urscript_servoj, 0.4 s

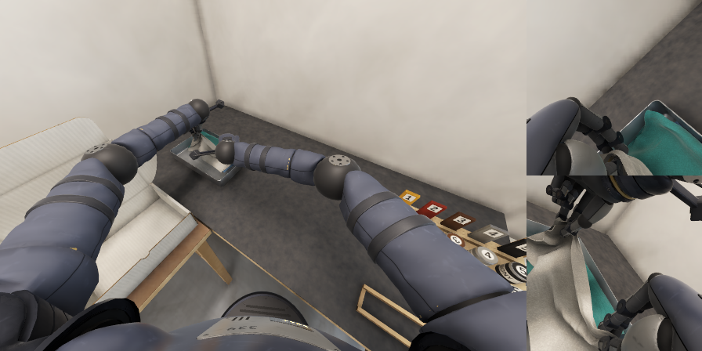R joints 76 -14 -98 53 -156 53 -100, 660 204 934, 33 9 -94, 91 24 34, 0, tips 16 36 125, 24 50 126, 8 50 126, -10 43 56, -22 42 51. L joints 75 28 -78 49 32 -73 80, 754 363 945, 9 11 -99, -64 -76 -14, 0, tips 14 -41 122, 23 -53 124, 6 -54 123, -10 -43 56, -22 -42 51. Torso joints 729. Base. Head 5 50. Camera 127 7 1436, 64 6 -77, 9 -100 0
servoj([1.3235, -0.2385, -1.7155, 0.9232, -2.7162, 0.9211, -1.7495]) # right
rq_move(255) # right
set_thumb([0.016, 0.036, 0.125]) # right
set_index([0.024, 0.050, 0.126]) # right
set_middle([0.008, 0.050, 0.126]) # right
set_ring([-0.010, 0.043, 0.056]) # right
set_little([-0.022, 0.042, 0.051]) # right
servoj([1.3099, 0.4843, -1.3644, 0.8544, 0.5663, -1.2662, 1.3915]) # left
rq_move(255) # left
set_thumb([0.014, -0.041, 0.122]) # left
set_index([0.023, -0.053, 0.124]) # left
set_middle([0.006, -0.054, 0.123]) # left
set_ring([-0.010, -0.043, 0.056]) # left
set_little([-0.022, -0.042, 0.051]) # left
set_torso([0.729])
set_base([0.000, 0.000, 0.0000])
set_head([0.0862, 0.8711])

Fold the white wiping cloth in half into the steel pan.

servoj([1.3038, -0.2496, -1.7265, 0.8460, -2.7159, 0.8645, -1.7664]) # right
set_thumb([0.017, 0.059, 0.116]) # right
set_index([0.020, 0.037, 0.121]) # right
set_middle([0.005, 0.040, 0.120]) # right
set_little([-0.021, 0.042, 0.051]) # right
servoj([1.2902, 0.4565, -1.3649, 0.7848, 0.5704, -1.1177, 1.2805]) # left
set_thumb([0.017, -0.053, 0.117]) # left
set_index([0.022, -0.048, 0.122]) # left
set_middle([0.006, -0.049, 0.121]) # left
set_base([0.000, 0.000, -0.0002])
set_head([0.0880, 0.8716])
